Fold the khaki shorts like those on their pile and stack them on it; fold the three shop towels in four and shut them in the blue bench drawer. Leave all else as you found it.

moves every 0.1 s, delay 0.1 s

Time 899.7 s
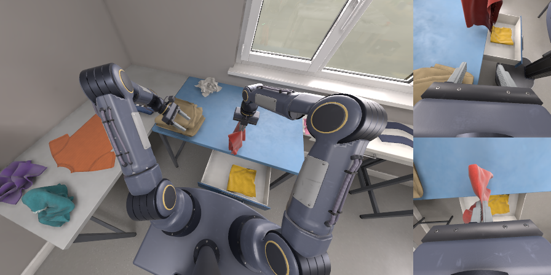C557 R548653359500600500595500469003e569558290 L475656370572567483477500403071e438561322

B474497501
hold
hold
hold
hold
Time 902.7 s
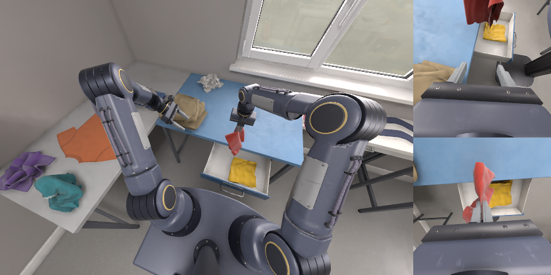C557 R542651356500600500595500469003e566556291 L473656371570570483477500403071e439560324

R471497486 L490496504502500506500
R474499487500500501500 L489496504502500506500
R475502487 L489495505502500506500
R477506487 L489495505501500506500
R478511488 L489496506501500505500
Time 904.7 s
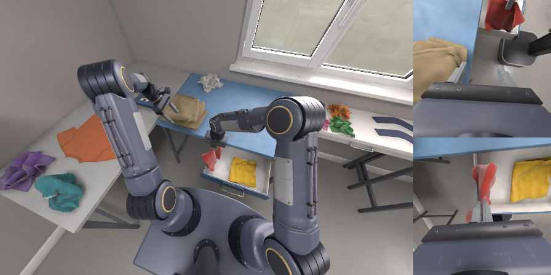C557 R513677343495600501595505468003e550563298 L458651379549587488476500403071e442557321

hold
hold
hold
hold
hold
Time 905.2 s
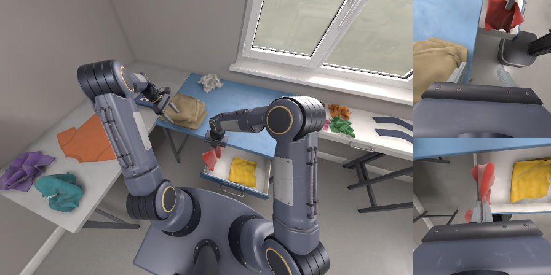C557 R513677343495600501595505468003e550563298 L458651379549587488476500403071e442557321

hold
hold
hold
hold
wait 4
R503504498501500501500
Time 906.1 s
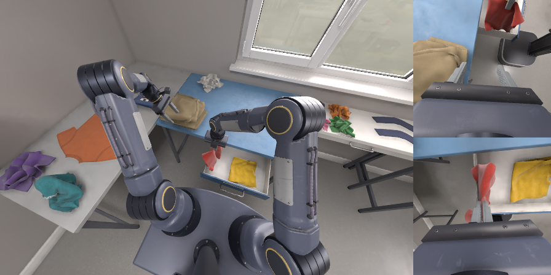C557 R513677343495600501595505468003e550563298 L458651379549587488476500403071e442557321

R506509497501500502500
R508512497501500502500
R508511497501500503500
R508509496501500503500
R509508496501500504500
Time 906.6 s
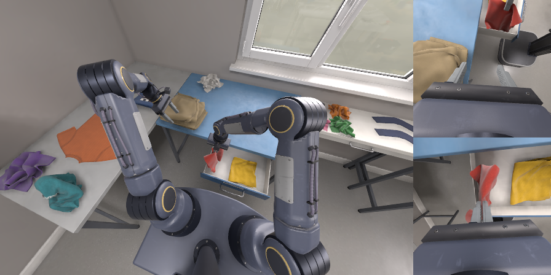C557 R516683342491600503594509468003e553565300 L458651379549587488476500403071e442557321

R509508496502500505500
R510508496502500506500
R511507495502500506500
R511507495502500506500
R511508495503500506500
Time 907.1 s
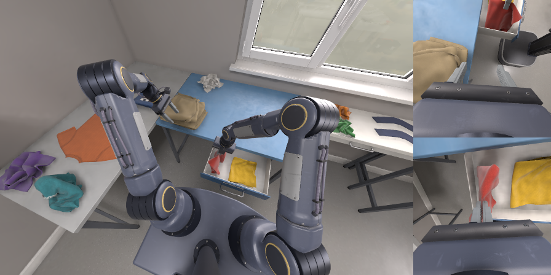C557 R521687340481598506593520468003e562566301 L458651379549587488476500403071e442557321

R511508495503500507500
R513508495502500507500
R514508495502500507500
R512508495502500507500
R512509495503500507500
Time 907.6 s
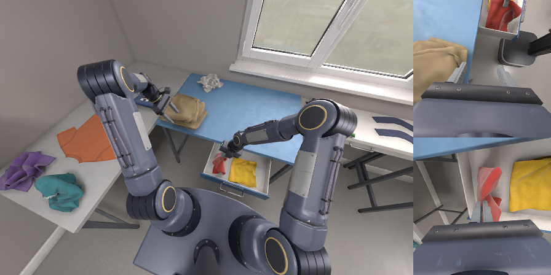C557 R528692338469595510589533469003e576571302 L457651379549587488476500403071e442557321

R511509495502500506500
R511510496502500506500
R510510496502500506500
R510510495502500506500
R510510495502500506500
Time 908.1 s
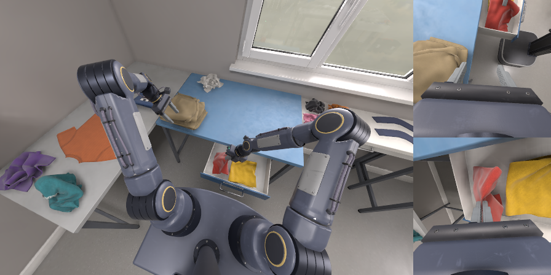C557 R533698336459590514585543471003e591579301 L457651379549587488476500403071e442557321

R510510496502500506500
R510510496502500506500
R511510496502500505500
R510510496502500505500
R510509496502500506500
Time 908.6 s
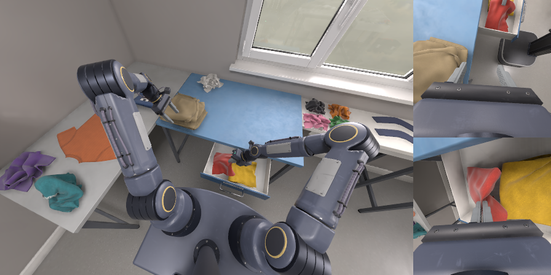C557 R538703335450585517581552473003e606591297 L457651379549587488476500403071e442557321

R511510495502500506500
R511510495502500506500
R510510496502500506500
R511510496503500506500
R511509495502500505500
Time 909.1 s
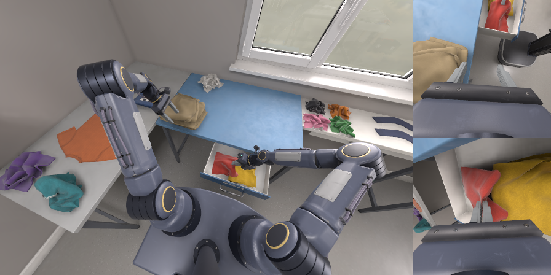C557 R544709333441578520574562475003e620605288 L457651379549587488476500403071e442557321

R511510495502500505500
R511510496502500505500
R511510496502500505500
R511509495501500505500
R512509495501500504500
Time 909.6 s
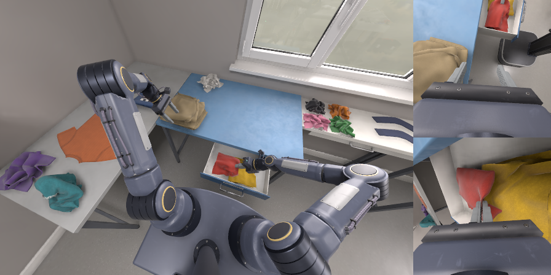C557 R550714331434572522568569477003e630620276 L457651379549587488476500403071e442557321

R507505496501500502500
R503502498
hold
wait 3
R499499499
hold
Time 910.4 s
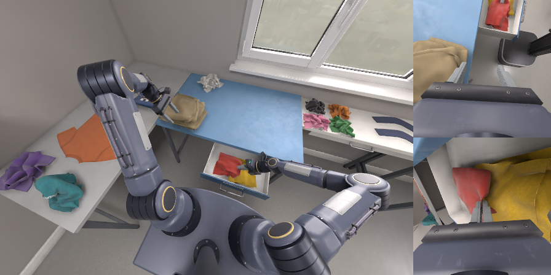C557 R552716330433571523567571477003e631623273 L457651379548587488476500403071e442557322

R499500500
hold
hold
R500499499
R498496499500500498500 L500500498
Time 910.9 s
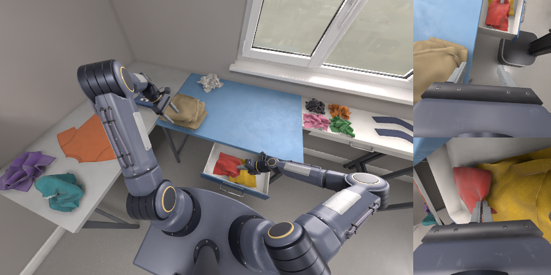C557 R552716330433571522567570477003e631623274 L457651379549587488476500403071e442557322

R494489501499500495500 L500500497499501498500
R491485502498500493500 L499500497499501497500
R490483503497500492500 L498501497499501497500
R490483503497500492500 L499501496499502497500
R489482503497500491500 L499501496500502497500
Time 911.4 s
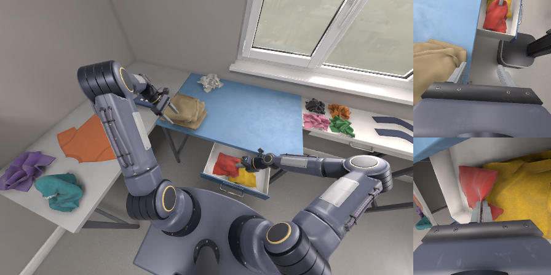C557 R547709331442579520575561475003e622605286 L457652378552584486474500403071e440558322

R489482502497500491500 L499501496500501497500
R490481503497500492500 L499501496499501497500
R490481503497500492500 L499501496499501497500
R490480503497500492500 L499501496499500497500
R489480502497500492500e465468508 L498502495499500497500
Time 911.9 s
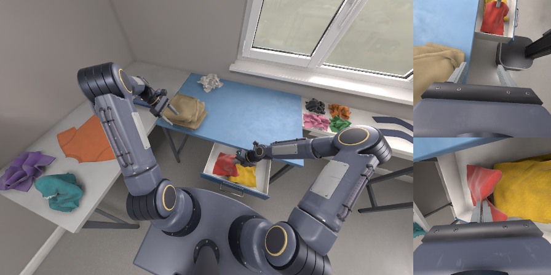C557 R542699333455588515583547471003e603583296 L456653376556581484473500404071e438560323

R489480502497500491500e465470505 L499502494
R489479503498500491500e465471503 L499502494500501497500
R489478503498500492500e465473501 L499502494499501497500
R489478503497500492500 L499503494499500497500
R489478503497499492500 L500503495499500497500
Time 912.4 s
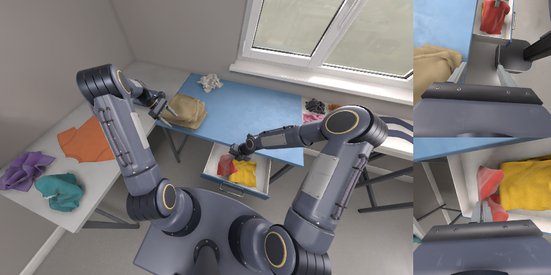C557 R536689335468594511589534469003e588571297 L456655374560578482472500404071e437561324

R489478502497499492500 L499503494499501497500
R490477503498500492500 L499503494499501497500
R489477503498500492500 L499503494499500496500
R490477503497500493500 L499503494499500496500
R490477502497500493500 L498503494499501496500
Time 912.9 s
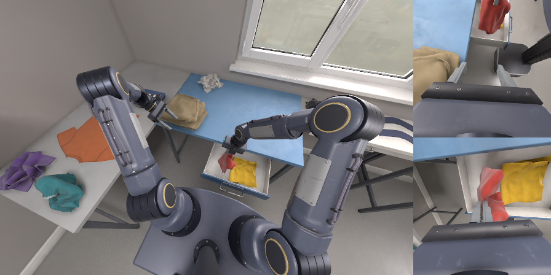C557 R531678337482598506593519469003e573560294 L455657372565574480471500404071e435563325

R490475502498500493500 L499503493499501496500
R489475503498500493500 L499504493499501496500
R489475503498500494500 L499504493499502495500
R490475503498500494500 L498503494499502495500
R490474503498500494500 L498503493498501496500
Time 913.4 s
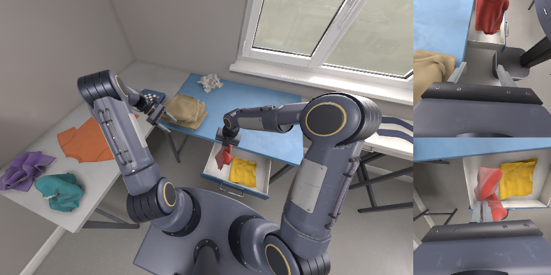C557 R524663339495600502595505468003e562554289 L454659368571567477468500405071e431567327

R492479501498500495500 L500503494499501497500
L500501496
R500498499 L501499498500500499500e503502503
hold
hold
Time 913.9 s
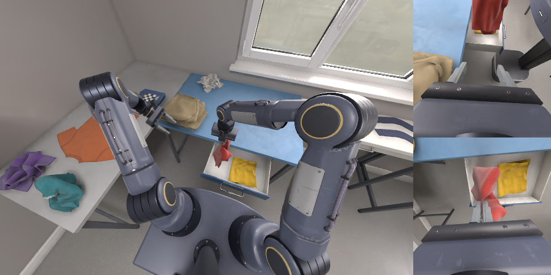C557 R522658340500600500595500468003e559553288 L454660367573564475468500405071e431569328

hold
hold
L500499499
hold
hold
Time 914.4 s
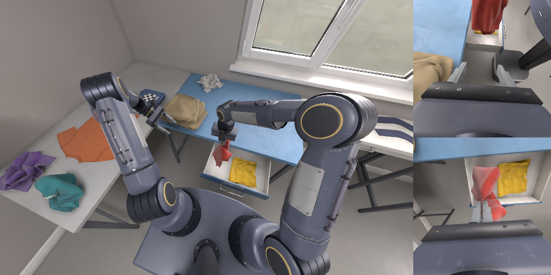C557 R522658340500600500595500468003e559553288 L454660367573564475468500405071e431569328

hold
hold
hold
hold
hold
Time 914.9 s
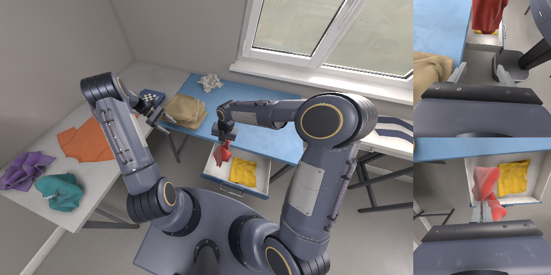C557 R522658340500600500595500468003e559553288 L454660367573564475468500405071e431569328

hold
hold
hold
hold
hold
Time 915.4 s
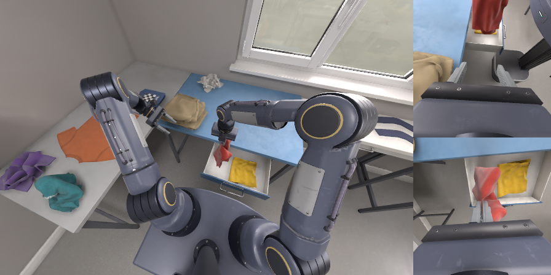C557 R522658340500600500595500468003e559553288 L454660367573564475468500405071e431569328

hold
hold
hold
hold
hold
hold
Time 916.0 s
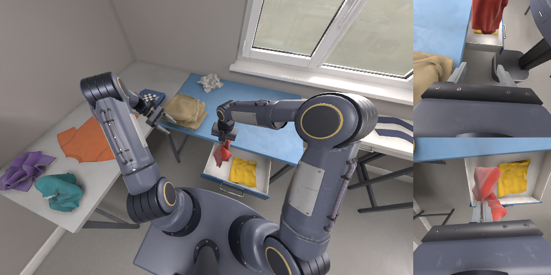C557 R522658340500600500595500468003e559553288 L454660367573564475468500405071e431569328

hold
hold
R500498499500492500500 L499499499500500501500
R498497500500484500500 L498498500
R496497500500482500500 L497497500
R496497500500481500500 L497498500501500501500
